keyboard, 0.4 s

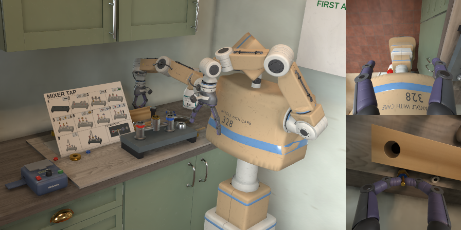R -153 814 2218, 0 100 0, -62 0 -78, 3, tips 0 -11 129, 0 9 130. L 161 591 1458, 0 100 0, -66 0 75, 126, tips 0 75 146, 0 -74 147. Base. Camera 864, 2 35 93, 100 -6 0

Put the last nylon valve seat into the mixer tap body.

R> f2 x3
